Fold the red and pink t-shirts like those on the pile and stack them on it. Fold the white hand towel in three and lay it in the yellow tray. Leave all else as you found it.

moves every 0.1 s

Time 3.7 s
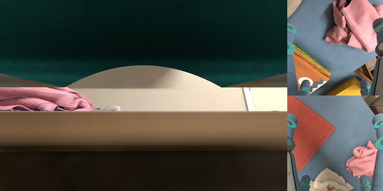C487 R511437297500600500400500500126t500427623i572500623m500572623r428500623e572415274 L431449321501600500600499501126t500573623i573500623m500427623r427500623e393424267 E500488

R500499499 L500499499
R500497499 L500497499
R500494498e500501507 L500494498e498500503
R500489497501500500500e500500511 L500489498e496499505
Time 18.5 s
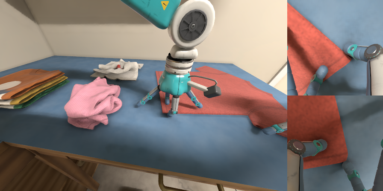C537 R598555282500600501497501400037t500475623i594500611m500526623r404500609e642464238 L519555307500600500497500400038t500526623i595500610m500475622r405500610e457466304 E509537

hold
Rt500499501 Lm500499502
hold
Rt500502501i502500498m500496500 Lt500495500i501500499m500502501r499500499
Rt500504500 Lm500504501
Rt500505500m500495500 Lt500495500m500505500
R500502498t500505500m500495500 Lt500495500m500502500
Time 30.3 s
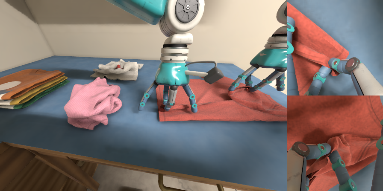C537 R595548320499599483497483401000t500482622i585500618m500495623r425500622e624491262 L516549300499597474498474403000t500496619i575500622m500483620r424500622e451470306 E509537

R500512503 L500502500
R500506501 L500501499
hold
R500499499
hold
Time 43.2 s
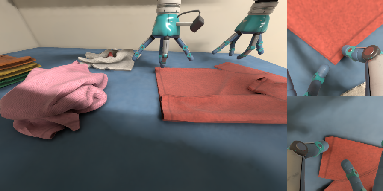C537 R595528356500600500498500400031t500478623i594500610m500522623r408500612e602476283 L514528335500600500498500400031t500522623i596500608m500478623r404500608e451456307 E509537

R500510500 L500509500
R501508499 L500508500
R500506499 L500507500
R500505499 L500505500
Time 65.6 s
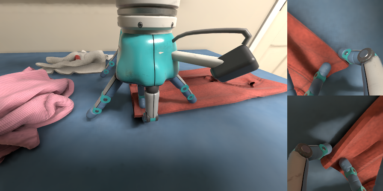C537 R493534319500600500520499402020t500485623i597500608m500518623r404500609e559481290 L500533282499600501521501402020t500515623i596500608m500482623r407500612e444443306 E509537

Rt500505500 Lt500495500
Rt500505500 Lt500495500
Rt500505500 L500501499t500495500
Rt500505500 Lt500495500
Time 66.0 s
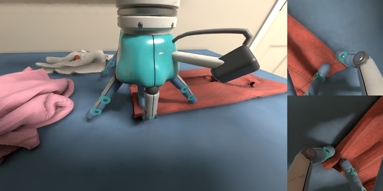C537 R493534319500600500520500402015t500491623i597500608m500519623r404500609e559481290 L500534282499600501521501402015t500509623i596500608m500480623r407500612e444443306 E509537

Rt500505500 Lt500495500
Rt500505500 L500502499t500495500m500499501
Rt500505500 Lt500494500
Rt500505500 L500501499t500494499
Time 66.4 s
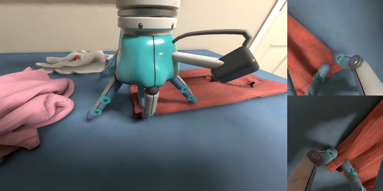C537 R493534319500600500520500402010t500496624i597500608m500519623r404500609e559481290 L500534282499600501521501402011t500504624i596500608m500480623r407500612e444443306 E509537

R500502500t500504499 Lt500494496i499500501m500507498r497500497
Rt500511492i498500501m500485493r501500501 Lt500484489i496500504m500522489r499500499
Rt500520484i496500503m500471483r503500503 Lt500478481i495500504m500534477r501500501
Rt500524479i495500504m500464474r506500505 Lt500479481i495500504m500533475r504500503
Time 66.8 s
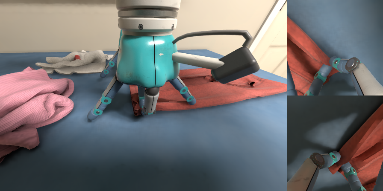C537 R493535319500600500520500402002t500502621i594500610m500517621r405500610e559481290 L500534282499600501521501402000t500497620i594500611m500484621r409500613e444443306 E509537

Rt500522481i495500504m500466475r507500505 Li495500504m500532476r504500503
Ri495500504m500467476r506500504 L499501499t500480482i495500504r505500503
R500501500i495500504r505500504 Li495500504r505500503
Ri494500504r506500504 L499501499i494500504r505500503
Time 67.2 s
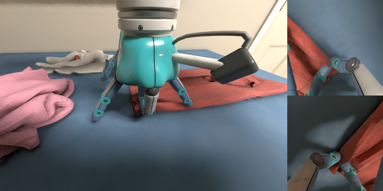C537 R493535319500600500520500402001t500502621i589500614m500516621r412500615e559481290 L500534282500600501521501402000t500497620i588500615m500484621r414500617e444443306 E509537

Ri494500504 Lr506500503
R500502500i494500504 Lr506500503
Ri494500503r504500502 L499502499i496500503r506500503
Ri494500503r504500502 Li495500503r506500503
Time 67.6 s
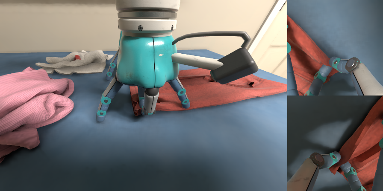C537 R493535319500600500520500402001t500502621i583500618m500516621r417500618e559481290 L500534282500600501521501402000t500497620i585500617m500484621r420500620e444443306 E509537

Rr504500502 Li496500502
Ri495500502r504500502 L499501499i499500500
R500501500r504500502 Li499500500
Ri496500502 Li497500502
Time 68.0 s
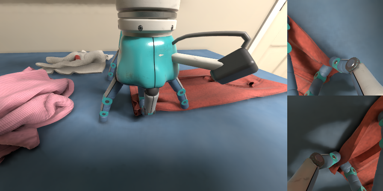C537 R493535319500600500520500402001t500502621i578500620m500516621r422500621e559481290 L500534282500600501521501402000t500497620i582500619m500484621r425500622e444443306 E509537

Rr503500501 Li495500502
Li496500502
R500502500r501500500 L499502499i498500501
Li497500502
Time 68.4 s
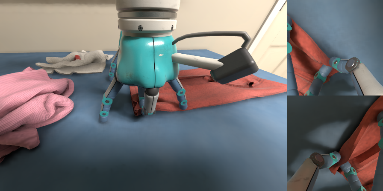C537 R493535319500600500520500402001t500502621i578500621m500516621r425500622e559481290 L500534282500600501521501402000t500497620i579500620m500484621r425500622e444443306 E509537

hold
Li498500501
L499501499i499500500
hold
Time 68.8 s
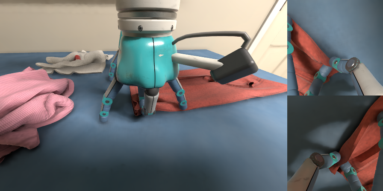C537 R493535319500600500520500402001t500502621i578500621m500516621r425500622e559481290 L500534282500600501521501402000t500497620i579500621m500484621r425500622e444443306 E509537

Li498500501
Li497500501
hold
R500499500 L499500499
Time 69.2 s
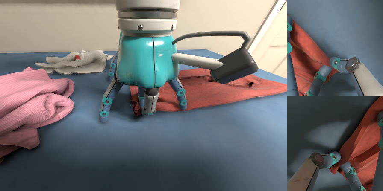C537 R493535319500600500520500402001t500502621i578500621m500516621r425500622e559481290 L500534282500600501521501402000t500497620i578500621m500484621r425500622e444443306 E509537

R499495500 L498496499499500500500i497500501
R498491500 L497492499
R498488499 L497489498499500500500
R497487498500500502500 L497488498499500502500
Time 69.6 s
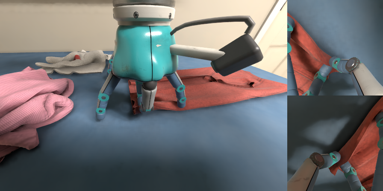C537 R493532319500600500520500402001t500502621i576500622m500516621r425500622e559480290 L499531282500600500521500402000t500497620i576500621m500484621r425500622e442442306 E509537

R495486498499500505500 L495487498498500505500
R492484498499500507500 L492485498498500507500
R489483497499500508500 L489484497499500508500
R486483496498500508500 L487483497499501508500
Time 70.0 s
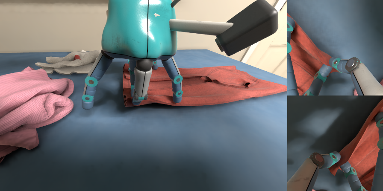C537 R489526319491600498520500402001t500502621i576500622m500516621r425500622e560479290 L496526281491600497521499402000t500497620i575500621m500484621r425500622e442438304 E509537

R485483496498500508500 L485482496498500508500
R483482496499500508500 L483482496498500508500
R483482496499500508500 L482482496499500508500
R483483496499500508500 L483483496499500508500
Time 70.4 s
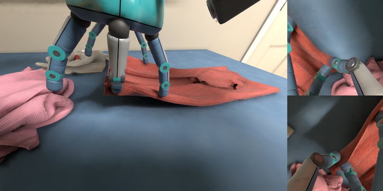C537 R482519317479598496520500402001t500502621i576500622m500516621r425500622e558478290 L489518280479598495520499402000t500497620i575500621m500484621r425500622e439434303 E509537

R484484496498500508500 L484483496498500508500
R485484496498500508500 L485484497498500508500e497489495
R487484496499500507500 L486485497499500507500
R487484496499500506500 L488485497499500507500
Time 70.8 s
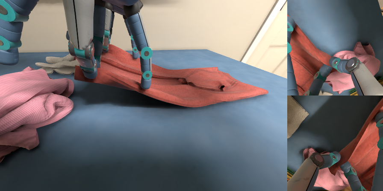C537 R475512316468595493520500402001t500502621i576500622m500516621r425500622e557477290 L482512278469595493520499402000t500497620i575500621m500484621r425500622e437429301 E509537

R487485497499500506500 L488485497499500507500
R488486497499500506500 L488485497499500506500
R488485497499500506500 L488485496499500506500
R488485497499500506500 L488485497499500506500
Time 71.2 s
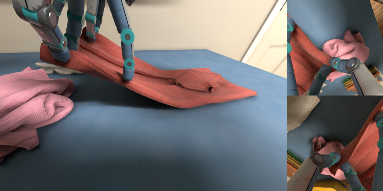C537 R470506315460591492520500402001t500502621i576500622m500516621r425500622e555476290 L476506277460591491520499402000t500497620i575500621m500484621r425500622e436426300 E509537

R488486497499500507500 L488486497499500506500
R488486497499500507500 L488486497499500507500
R489486497499500506500 L488486497499500507500
R489485497499500506500 L488486497499500506500
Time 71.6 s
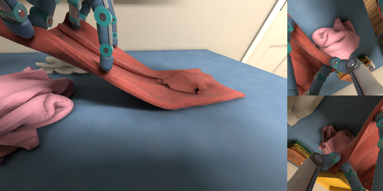C537 R465501314452587490520500402001t500502621i576500622m500516621r425500622e553475289 L471500276452587489520500402000t500497620i575500621m500484621r425500622e434424298 E509537

R488486496499500506500 L489487497499500506500
R488487496499500506500 L489487497499500507500e499492495
R489487497499500507500 L489487497499500507500
R492490498499500505500 L492489497499500505500
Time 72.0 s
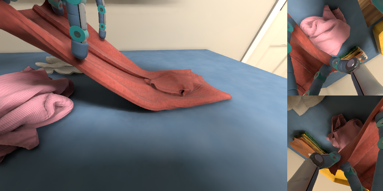C537 R460495312444582489520500402001t500502621i576500622m500516621r425500622e551475289 L466495275444582488521500402000t500497620i575500621m500484621r425500622e433421296 E509537

L496494499
R499497499 L499498499
hold
hold
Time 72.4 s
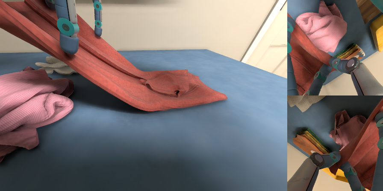C537 R459494312442581488520500402001t500502621i576500622m500516621r425500622e550475289 L465493275442581488520500402000t500497620i575500621m500484621r425500622e433420296 E509537

hold
hold
hold
Le498507505
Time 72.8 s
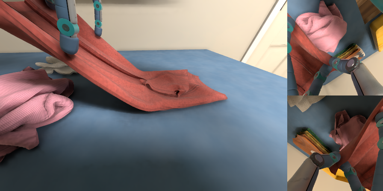C537 R459494312442581488520500402001t500502621i576500622m500516621r425500622e551475289 L465494275442581488520500402000t500497620i575500621m500484621r425500622e433420296 E509537

Le496513509
Le495517511
R505495500501500499500 L505495500500500498500
R512490501501500496500 L512489501501500496500e502494497
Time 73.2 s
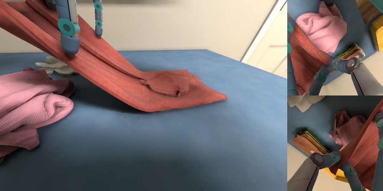C537 R459494312443581488520500402001t500502621i576500622m500516621r425500622e551475289 L466493275443581487521499402000t500497620i575500621m500484621r425500622e432426299 E509537

R517486502501500495500 L517486502501500495500e505489493
R518486502501500494500 L519487502501500494500
R519488502501500494500 L519488503501500494500
R519488503501500494500 L518488503501500494500
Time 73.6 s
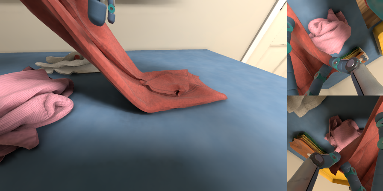C537 R466489314449585490520500402001t500502621i576500622m500516621r425500622e554470290 L473489276449585489520499402000t500497620i575500621m500484621r425500622e433422297 E509537

R519489502501500494500 L519489502501500495500
R519490502501500495500 L519491502502500495500
R519492502501500495500e512490501 L520492503502500494500
R520493503502500494500 L520493503501500494500
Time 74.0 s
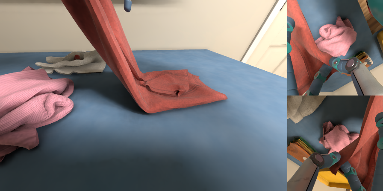C537 R476485316457590491520500402001t500502621i576500622m500516621r425500622e558466291 L482485278457590491520500402000t500497620i575500621m500484621r425500622e437421296 E509537

R519494503502499494500 L520495503501500494500
R520496503501500493500 L520496503501500493500
R521496503501500493500 L521496503501500493500
R521496503501500493500 L521497502502500493500e509498497
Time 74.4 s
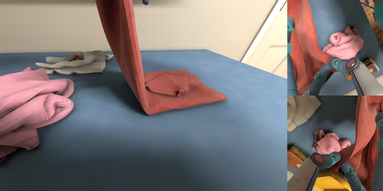C537 R485484317466594493520500402001t500502621i576500622m500516621r425500622e562462291 L491483280466594492520499402000t500497620i575500621m500484621r425500622e440421296 E509537

R522496503502500493500 L522497503502500493500
R522496504502500493500 L522497503502500493500
R522497504501500493500e512490499 L522497503501500493500
R522498503501500493500e513485499 L521498503501500493500
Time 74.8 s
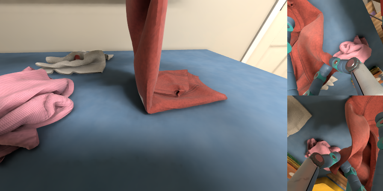C537 R494483320475597495520500402001t500502621i576500622m500516621r425500622e567459291 L501482282475597495520500402000t500497620i575500621m500484621r425500622e444421295 E509537

R521499503501500494500e515489498 L522499503501500494500
R521501503501500495500 L522501503501500495500
R522503504501500495500e515498499 L522503503501500495500
R523505504501500495500e518495497 L522506504501500495500
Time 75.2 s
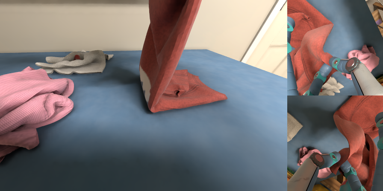C537 R504484321483599496520500402001t500502621i576500622m500516621r425500622e573456290 L511483284483599496520499402000t500497620i575500621m500484621r425500622e449423295 E509537

R522507503501500496500e518495498 L522508503501500496500e515512503
R522509503501500496500 L522510503501500496500
R522511504501500496500 L522511503501500496500
R521512504501500496500 L521511503501500495500
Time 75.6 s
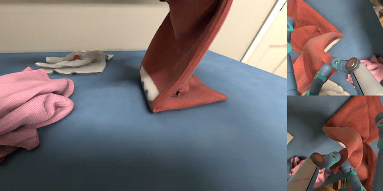C537 R513488323488599498520500402001t500502621i576500622m500516621r425500622e580455290 L519487286489599497520500402000t500497620i575500621m500484621r425500622e456427296 E509537

R519512502501500496500 L519512502501500495500
R518513502501500495500 L517513502501500496500
R517514503 L517515502501500497500
R516515503500500498500 L516516502501500497500
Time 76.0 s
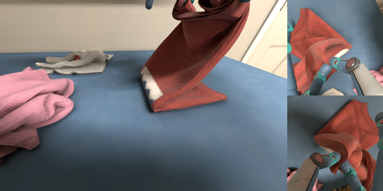C537 R521494325495600499520500402001t500502621i576500622m500516621r425500622e585458289 L528493288494600499520500402000t500497620i575500621m500484621r425500622e461432296 E509537

R515518502500500498500 L515517502
R514520502501500498500 L514520502500500498500
R513521502501500498500 L514522502500500498500
R512521502501500498500 L512522501501500498500
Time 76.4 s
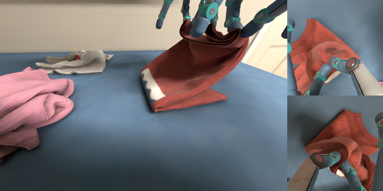C537 R528502326497600500520500402001t500502621i576500622m500516621r425500622e590463288 L534502289498600499520499402000t500497620i575500621m500484621r425500622e466438297 E509537

R510521501 L510521501501500498500
R509520501500500498500 L509520501500500498500
R507519501 L507519500
R506517501 L506517500
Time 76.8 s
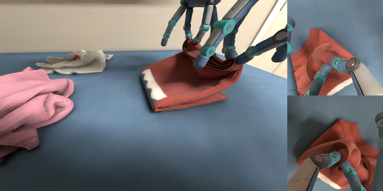C537 R532513327500600500520500402001t500502621i576500622m500516621r425500622e592468288 L539512290500600499520499402000t500497620i575500621m500484621r425500622e469444297 E509537

R505516500e506506498 L505516500e505518503
R504515500 L504515500e504519503
R503514500 L503515500e502519503
R502513500 L503513500e502516502
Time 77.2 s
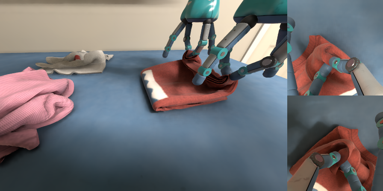C537 R534520328500600500521500402001t500502621i576500622m500516621r425500622e594471287 L541520291500600499520499402000t500497620i575500621m500484621r425500622e471451298 E509537

R502509499 L502509499e501510501
Le501503500
hold
hold
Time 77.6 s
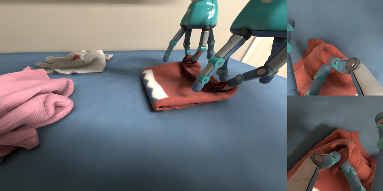C537 R535523328500600500521500402001t500502621i576500622m500516621r425500622e594472287 L541522291500600499520499402000t500497620i575500621m500484621r425500622e472453298 E509537

L499498499
hold
hold
hold
hold
L500499499
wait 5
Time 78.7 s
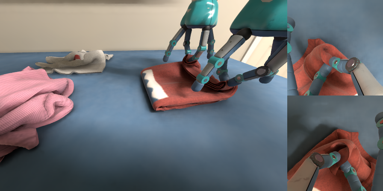C537 R535523328500600500521500402001t500502621i576500622m500516621r425500622e594472287 L541522290500600499520499402000t500497620i575500621m500484621r425500622e472453298 E509537

hold
hold
hold
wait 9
R496496499 L496496499
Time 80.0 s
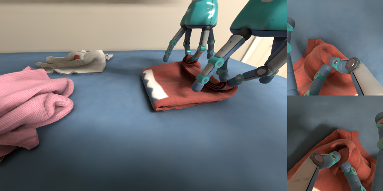C537 R535523328500600500521500402001t500502621i576500622m500516621r425500622e594472287 L541522290500600499520499402000t500497620i575500621m500484621r425500622e472453298 E509537

R492493499 L492493499
R490492499 L491492499501500500500
R490493499 L491493498
R491494499501501500500 L491494498
